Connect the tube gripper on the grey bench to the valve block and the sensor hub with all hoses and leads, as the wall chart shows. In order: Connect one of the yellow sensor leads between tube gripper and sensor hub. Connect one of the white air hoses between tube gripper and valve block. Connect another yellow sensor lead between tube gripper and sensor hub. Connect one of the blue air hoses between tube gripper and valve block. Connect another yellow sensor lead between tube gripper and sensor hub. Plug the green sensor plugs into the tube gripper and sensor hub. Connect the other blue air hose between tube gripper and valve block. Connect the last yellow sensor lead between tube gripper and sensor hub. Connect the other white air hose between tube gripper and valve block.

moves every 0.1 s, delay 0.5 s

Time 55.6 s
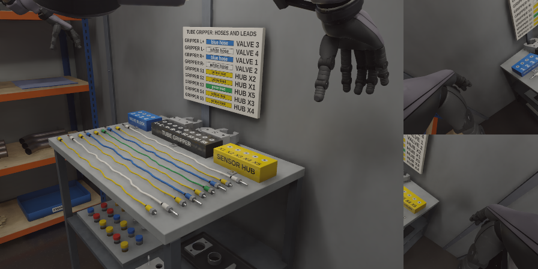C520 R560532390500600500576500565096t515488623i526605624m505606625r484606622l460602603e469490338 L346529625500600500424500435096t515512623i526395624m505394625r484394622l460398603e289452547

hold
Lm500502500
Lm500519499r501511501l500502501
Lm500544485r504542494l505524507
Lm500554462r505562467l511553495
Li500501500m500539457r503548448l512559467
Lm500516471r501520459l507536454
Lr500503481l501508467
Li500499500m500501494r500501493l499498486
Lm500500495r500500495l500499494
Rm500498500
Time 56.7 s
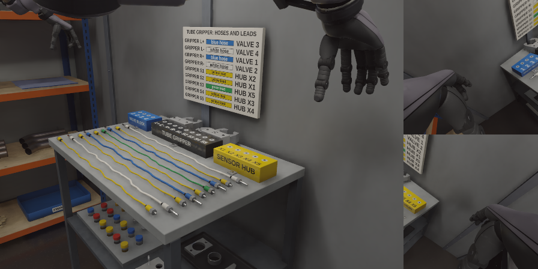C520 R560532390500600500576500565096t515488623i526605624m505606625r484606622l460602603e469490338 L346529625500600500424500435079t515512623i526395624m505441607r488440612l467428609e289452547

Rm500481499r501490501l500498501
Rm500456485r504458494l505476507
Rm500446462r505437467l511447495
Ri500499500m500461457r503451447l512441467
Rm500484471r501480455l507464454
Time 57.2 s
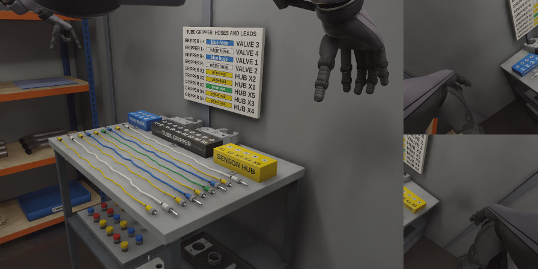C520 R560532390500600500576500565096t515488623i526605624m505606625r484606622l460602603e469490338 L346529625500600500424500435072t515512623i526395624m505457575r489461568l473462561e289452547

Rl501492467
Ri500501500m500499494r500501493l499502486
Rm500500495l500501494
R500498500r500500499 L500497500
R500491500e500491500 L500491500e500491500
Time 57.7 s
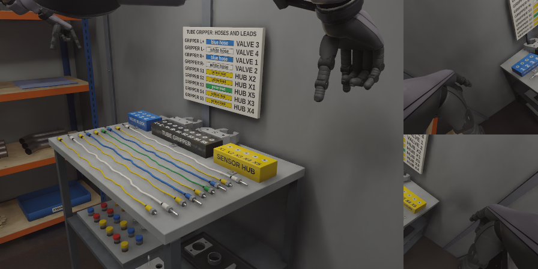C520 R560532390500600500576500565073t515488623i526605625m505547590r489542589l472546596e469490338 L346529625500600500424500435072t515512623i526395625m505457574r489460566l473463560e289452547

R500483500e500483500 L500484500e501482500
R500477500e500478500 L500477500e499480499
R500475500e501476499 L500475499e497481498
R500476500e500477499 L500476500e499480499
R500480500e500480500 L500480500e500480500
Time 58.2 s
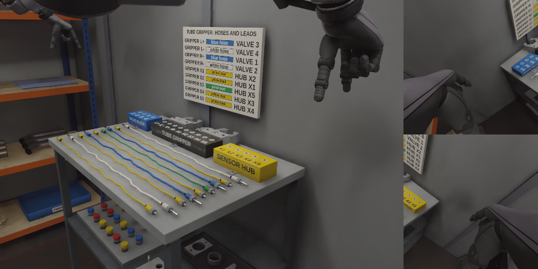C520 R560531390500600500576500565072t515488623i526605624m505543574r489540566l473538560e469489338 L346528625500600500424500435072t515512623i526395625m505457574r489460566l473463560e289452546

R500481500e500481500 L500481500e500480500
R500481500e500481500 L500481500e500481500
R500484500e499483501 L500484500e501480501
R500492500e499489502 L500491500e502483502
hold
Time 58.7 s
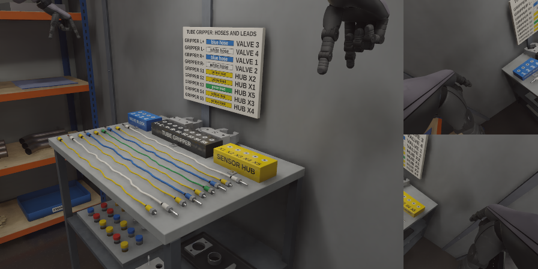C520 R560519390500600500576500565072t515488623i526605625m505544574r489540566l473537560e469478337 L346516625500600500424500435072t515512623i526395625m505457574r489460566l473463560e288442546

hold
L500500500
hold
R500499500
B498505500
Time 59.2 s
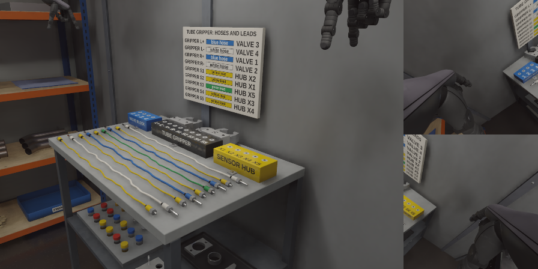C520 R560511390500600500576500565072t515488623i526605625m505544574r489540566l473537560e469469338 L346508625500600500424500435072t515512623i526395625m505457574r489460566l473463560e289431547

B495516500
B493524500
B494521500
hold
hold
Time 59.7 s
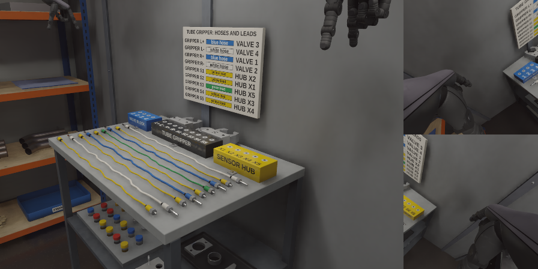C520 R560511390500600500576500565072t515488623i526605625m505544574r489540566l473537560e469469338 L346508625500600500424500435072t515512623i526395625m505457574r489460566l473463560e289431547

hold
hold
hold
hold
hold
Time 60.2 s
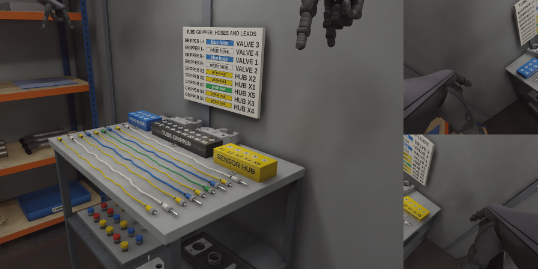C520 R552511395500600500576500565072t515488623i526605625m505544574r489540566l473537560e461469343 L338508630500600500424500435072t515512623i526395625m505457574r489460566l473463560e281431551

L499502500
L497507498501501500500
L495512496502501499500
L493518494503501499500
L491525492503502499500
L490531489504503499500
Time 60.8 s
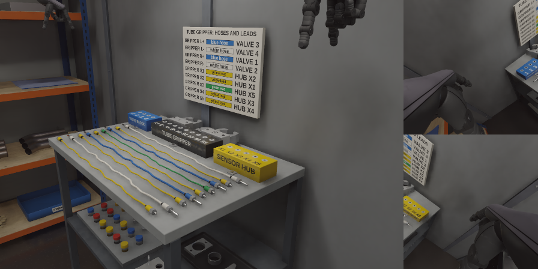C520 R552511395500600500576500565072t515488623i526605625m505544574r489540566l473537560e462469342 L339508630500600500424500435072t515512623i526395625m505457574r489460566l473463560e282431551

L490536487505503499500
L490539484506502499500
L490543480507502499500
L492546475508503499500
L494549471509502500500
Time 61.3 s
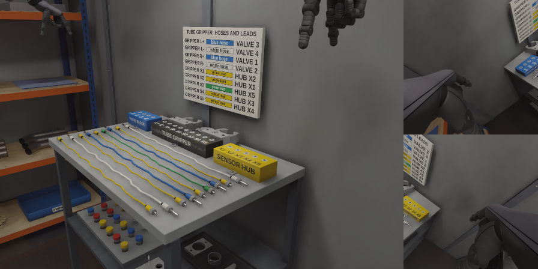C520 R552511395500600500576500565072t515488623i526605625m505544574r489540566l473537560e462469342 L336516627501600504423503437072t515512623i526395625m505457574r489460566l473463560e278438549

L497548468509501500500
L500546465509501501500
L503545462509500502500
L506543460510499503500
L509538458510499503500
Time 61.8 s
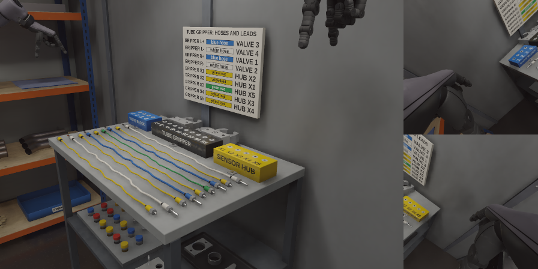C520 R552511395500600500576500565072t515488623i526605625m505544574r489540566l473537560e462469342 L330538618503599516420512442072t515512623i526395625m505457574r489460566l473463560e270457538

L512535456509498504500
L513530457508497505500
L515526457507496506500
L515522457505496507500
L517518457504495508500
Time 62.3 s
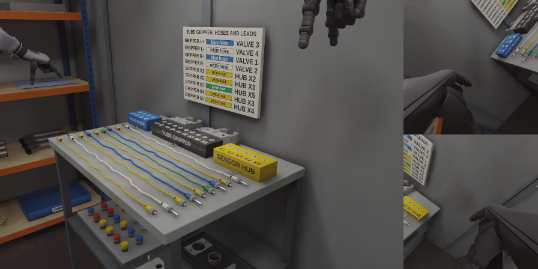C520 R552511395500600500576500565072t515488623i526605625m505544574r489540566l473537560e462469342 L331563599501594533419520445072t515512623i526395625m505457574r489460566l473463560e267482518

L516513459504495508500
L516510462503495508500
L514507465501496508500
L515504467500496508500
L513502471499496508500
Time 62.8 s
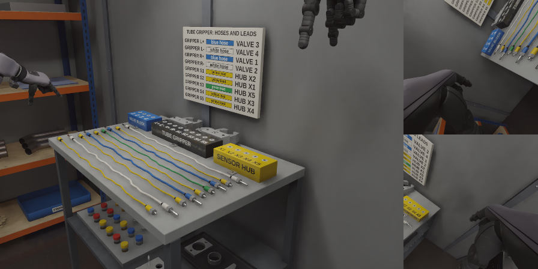C520 R552511394500600500576500565072t515488623i526605625m505544574r489540566l473537560e462469342 L338579575489588546420520443072t515512623i526395625m505457574r489460566l473463560e275502490

L511500475499496507500
L509499479499497505500
L508499481499497505500
L506499486499498504500
L504498491499499502500
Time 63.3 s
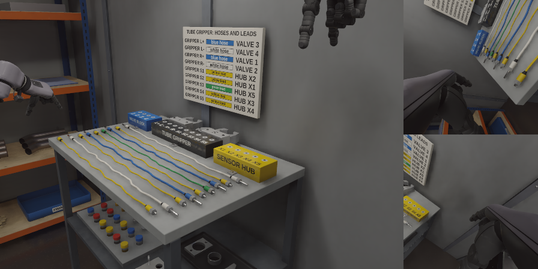C520 R552511394500600500576500565072t515488623i526605625m505544574r489540566l473537560e462469342 L346584554471583548423510437072t515512623i526395625m505457574r489460566l473463560e289511466

L502499495499499501500
hold
hold
hold
R486518504496501497500t500503501i500497501 L500501499501500501500t500497501i500503501
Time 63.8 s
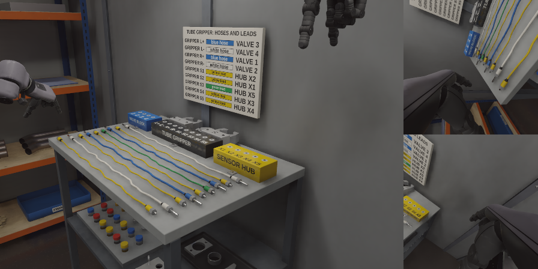C520 R553511394500600500576500565072t515488623i526605625m505544574r489540566l473537560e462469342 L351583543460580545426501432072t515512623i526395625m505457574r489460566l473463560e300512453

R472537509492501493500t500506501i499493501 L500501499502500502500t500494501i499506501
R465545512491501492500t500509501i499491501 L498502499502500502500t500491501i499509501
R466543513491501492500t500510500i499491500 L500501501503500501500t500490500i499510500
R467542512491501493500t500508500i499491499 L500502500503500501500t500492500i499510499
R466541511492501493500i500496500 L500502499502499502500i500504500
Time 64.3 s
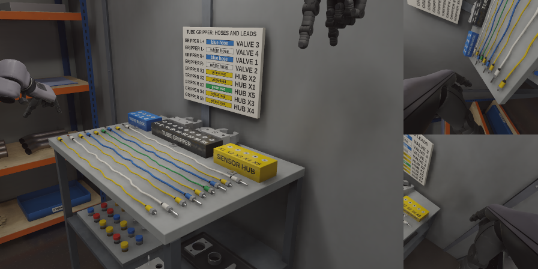C520 R552511395500600500576500565072t515488623i526605625m505544574r489540566l473537560e462469342 L351583542459580543427500432072t515512623i526395625m505457574r489460566l473463560e301512452

R463540510491501492500t500503500i500499500 L500502499502499502500t500497500i500501500
R462539509491501492500t500509500i500494501m500500499r500500499l500500499 L500502499502500501500t500492500i500506500m500500499r500500499l500500499
R461537508491501493500t500502499i500498499m500500501r500500501l500501500 L499502499502500501500t500498499i500502499m500500501r500499500l500499500
R459536508491501493500t500505500i500496500m500500499r500501500l500500499 L501502499502500501500m500500501r500499500l500500501
R458533507491501493500t500497499i500502499m500500501r500500501l500500501 L501502499502500501500r500500501l500500501
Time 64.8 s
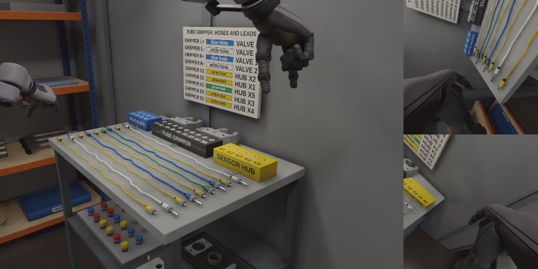C520 R536533400513598484577500563052t515500624i525591626m505544574r489540566l473537560e448484340 L351584541456577547427501431052t515500624i525409626m505457574r489460566l473463560e302513452

R456533506491501493500 L501502499502500502500r500501500
R456531505492501493500 L501501498502500502500
R455530505492501493500 L501501498502500501500
R455529504492501493500 L501502498502499501500
R455529504492501493500 L501502498502499501500
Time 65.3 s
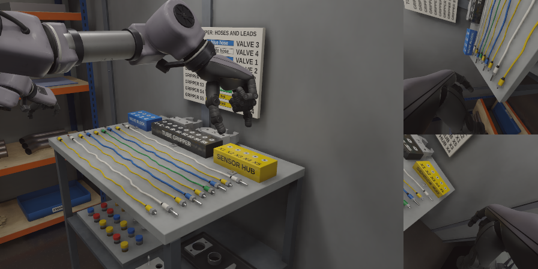C520 R515553404526591468579499562043t515507624i524587625m505543574r489540566l473538559e421509353 L351585541454574550428501431045t515495624i524413625m505457575r489459566l473462560e303513451

R456528504492501493500 L502502498502500501500
R455529504492501494500 L501502498502500501500
R454530504493501494500 L501502498502500501500
R457527504493500494500 L501501498502500501500
R474517502496500496500 L500501499
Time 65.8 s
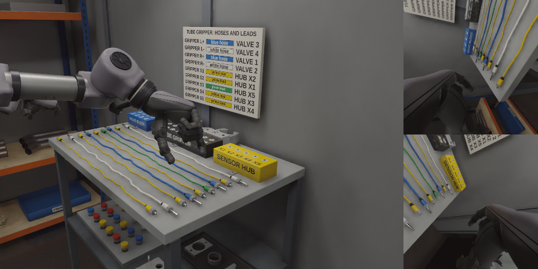C520 R490570406537581454580498560047t515504623i524588625m505543575r489540567l473538560e389517368 L351585540451570552428502430046t515495623i524412625m505457575r489460566l473462560e304513451

R492506500
hold
hold
hold
hold
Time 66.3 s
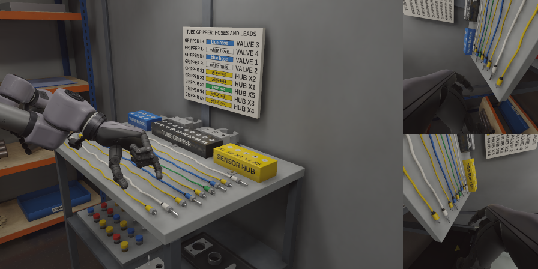C520 R466585408545568442581497559047t515504623i524588625m505543575r489540567l473538560e371514376 L352586539450567555428503430046t515495623i524412625m505457575r489460566l473462560e305514451

hold
R501499500
hold
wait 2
R499519509499499500500 L509519498
R498537517 L516537495
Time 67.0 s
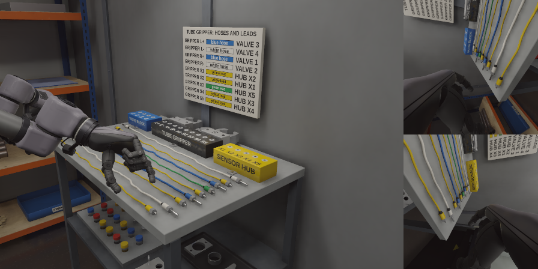C520 R464586408546567441581497559047t515504623i524588625m505543575r489540567l473538560e370514376 L352586539450567555428503430046t515495623i524412625m505457575r489460566l473462560e305514451

R500537516500499500500 L515536497
R500529508 L508528498
R499522502 L503522498
R499515501 L501515499
R497512499 L498512498
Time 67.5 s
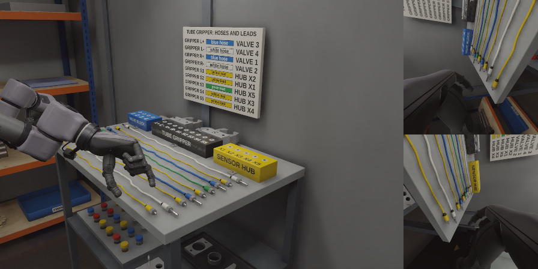C520 R464592411546566441580497559047t515504623i524588625m505543575r489540567l473538560e372515378 L354592538449566555428503430046t515495623i524412625m505457575r489460566l473462560e307515452

R496509496 L496509497
R493505493 L494505495
R491501493t500502498i500498498 L494501495t500499498
R493497495t500505493i500495493 L495497496t500495493
R497494497500500499500t500508489i500492489 L498494498t500492489
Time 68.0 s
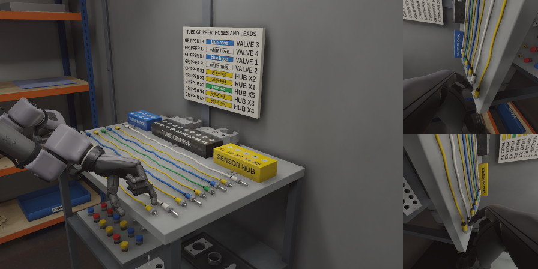C520 R463605414547566441580497560047t515504623i524588625m505543575r489540567l473538560e381518384 L358605537449566555428504430046t515495623i524412625m505457575r489460566l473462560e315518460

R501496499501501498500t500509488i499491488 L501496501501499499500t500491488
R504499501502501497500t500510492i499491492 L502499503503498498500t500490492
R505500503502501496500t500510496i499491496 L503500505503498497500t500490496
R505500503502502497500t500507499i500496499 L503501504503498497500t500493500i500501500
R504501502503502497500t501508498i500493497m500500498r500500498l500500499 L503501504503498497500t501494498i499515494m500500498r500500499l500500499
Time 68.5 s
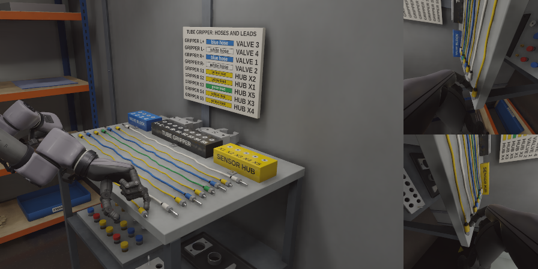C520 R460606411547566441580497560040t515508618i524583620m505543575r489540567l473538560e380518382 L355606535450566555428503430042t515492619i524412625m505457575r489460566l473462560e314518460

R505501502503502496500t500499500i500499500m500500499r500500499 L503500505503499497500t500500499i500501498m500500499r500499500
R505501502502502497500t500501500i500497501 L502501504503498497500t500498500i500499495
R505501503502502497500m500500501r500500501 L503501504503498498500i500499492m500500501r500500501
R505500502502502497500t500504499i499495498m500500501 L504500504503498498500i500507488
R505500502502502497500t501515495i499485493m500500497r500500498l500500498 L503500505503498497500i500509492
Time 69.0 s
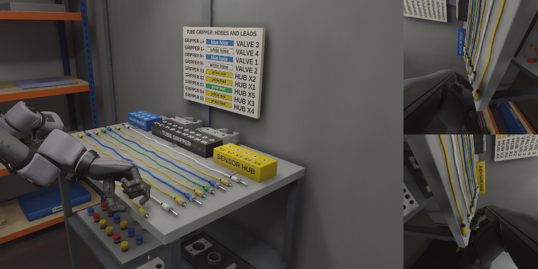C520 R462605412549566443581490557020t515523608i523571609m505543575r489540566l473538560e381518383 L356605537451566557431510428028t516478609i524413624m505457575r489460566l473462560e315518461

R504501502503502497500t500500501i500500501m500501500r500501500l500500501 L502501504502499497500i499509497
R504501502503502497500i501506503m500500501r500500501l500500501 L502501504502499497500t500502499i500507499
R503500501501501498500r500500501 L502500503502499498500t501490496i499510495m500500498r500500498l500500499
R501500501500500499500 L501500501t500504500i500501500m500500499r500500499l500500501
Lt500502501i500501501m500500501l500500501
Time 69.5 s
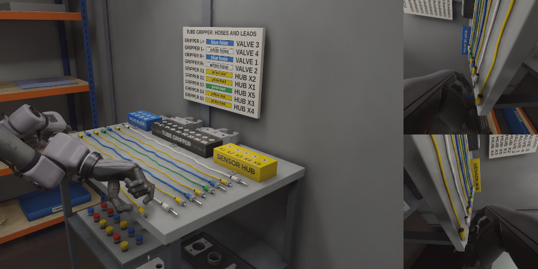C520 R465606414551565444582482554013t516527607i523564608m505543574r489540566l473538559e384519385 L358606539452565559434518427020t516475609i524423611m505457574r489460566l473462559e317519463

Lt499500500i500504500m500500501l500500501
Lt501485495i499515493m500500497r500500498l500500498
Lt500500501i500499501m500499500r500500501l500501500
Lt500505502m500500501l500500501
R499501500 Ll500500501
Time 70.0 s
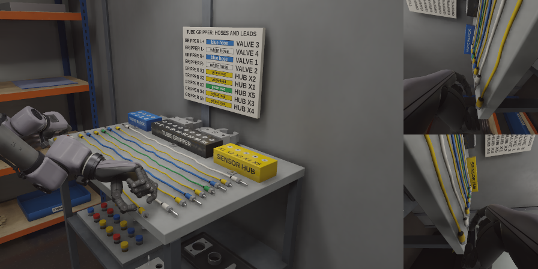C520 R466606414552565444583478552015t516526609i523567609m505544574r489540566l473538559e386520386 L359606541453565560436522426014t516474607i523433608m505457573r489460565l473462559e318520465

hold
hold
hold
R499501500500505500500 L500502500500496500500
R498503501500510500500 L501504500500493500500
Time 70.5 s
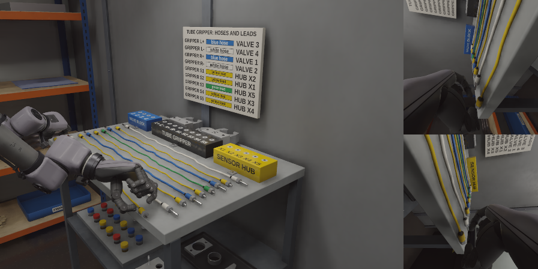C520 R466606414552565444583478552015t516525609i523567609m505544574r489540566l473538559e386520386 L359606541453565560436522426012t516473608i523434609m505456574r489460566l473463560e318520465

R500505502501509500500 L502506500500495500500
R500507501501505500500 L501508500500497500500
R499509499500502501500 L500509499
R500508500 L501507500
L500504500
R500501500
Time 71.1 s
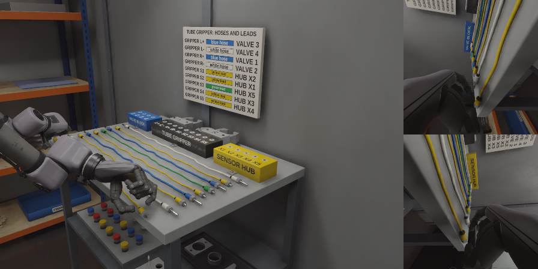C520 R465607414548565441586478546015t516525609i523567609m505544574r489540566l473538559e387520389 L359607541450565557440522423015t516474608i523433610m505456574r489460566l473463560e321520466

hold
Rt500503500i500498500 Lt500498500i500502500
Rt500506500i500495500 Lt500495500i500505500
hold
Ri500495500 Li500505500
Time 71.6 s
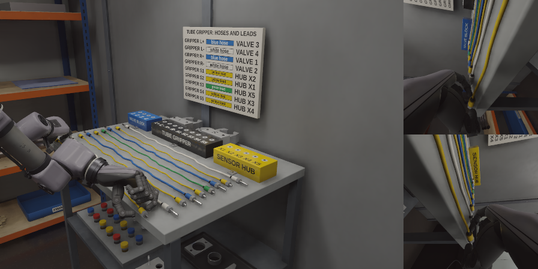C520 R465610414545566439588478541015t516525609i523567609m505544574r489540566l473538559e391521393 L359610540449565556442522422015t516474608i523433610m505456574r489460566l473463560e325521469

Ri500495500 Lt500498500i500505500
Rt500501500i500495500 Li500505500
Rt500502500i500495500 Lt500498500i500505500
Rt500504500i500495500 Lt500497500i500505500
Rt500500499i500499499 Lt500500499i500501499
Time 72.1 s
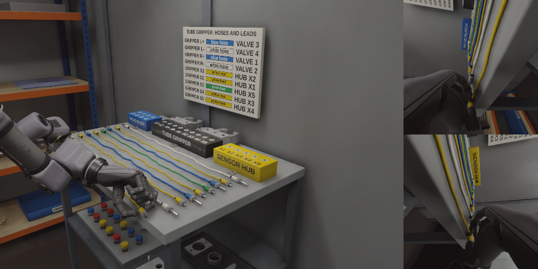C520 R465610414545566439588478541008t516531609i522563610m505544574r489540566l473538559e391521393 L359611540449565556442522422008t516470608i522438610m505456574r489460566l473463560e325521469

Rt501503497i500497497m500500498r500500499l500500499 Lt501497498i500503497m500500498r500500498l500500499
Rt501507496i499494495m500500497r500500497l500500497 Lt501493497i500506496m500500497r500500497l500500497
Rt501508496i499493496m500500497 Lt501492497i500507496m500500497r500500497
Rt501508497i499492496m500500497r500500497l500500498 Lt501492497i500508496m500500497r500500497l500500497
R500500500m500500497r500500497l500500498 Lt501492497m500500497r500500497
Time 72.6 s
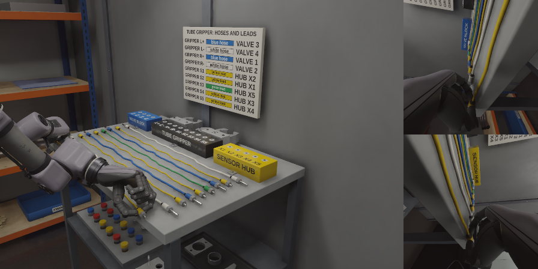C520 R465610414545566439588478541003t515532609i522557610m505544574r489540566l473538559e391521393 L359610540449565556442522422003t516468609i522444610m505456574r489460566l473463560e325521469

Rm500500497l500500498 Lm500500497r500500497l500500498
Rm500500497r500500497l500500498 Lm500500497r500500497l500500498
hold
R500498500t502509497i499491495m500500497r500501497l500501498 L500499500t501491496i499510494m500500497r500499497l500499498
R499490500t502512495i499488493m500500497l500501498 L500491499t502488495i499513492m500500497l500499498
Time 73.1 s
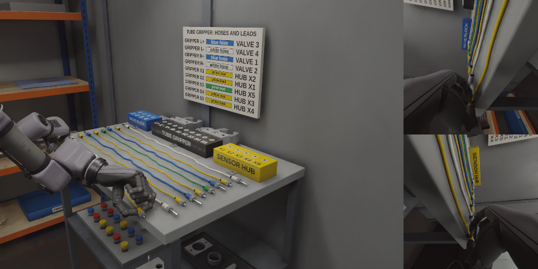C520 R465611414545566439588478541002t515533607i522556609m505544570r489540562l473538556e391521393 L359611540449565556442522422002t516467608i522444609m505456570r489460562l473463556e325521469

R497482500501500501500m500500497r500501498l500501498 L500481498499500499500
R497478502504498504500t503513494i499487492m500501498r500501499 L501477497494502496500t503487495i499514492m500499498r500499499l500499499
R499477504508495508500r500501499l500501499 L503477497490504493500l500499499
R500478506511494510500m500501499r500501499 L505478498488505491500r500498499l500499499
R500482507512494511500l500501499 L506482498487506490500t503486494i499513491l500499499
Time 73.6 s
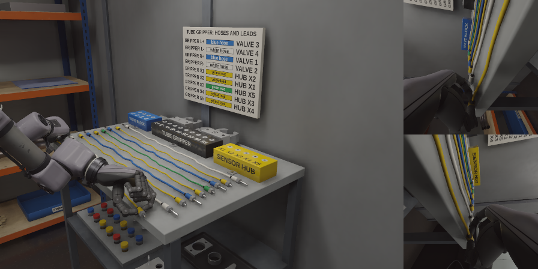C520 R465610414545566439588478541002t515533608i522556609m505544566r488541558l473538553e390521393 L359610540449565556442522422002t515467608i522444610m505456565r488459557l473462553e325521469

R501484508513493511500 L506484499487506490500
R501485507513493511500 L506484500487506490500
R501484506512493511500 L506484499487506490500
R501485507512494511500 L505485500487505490500
R501485507512494511500 L506485499487505490500
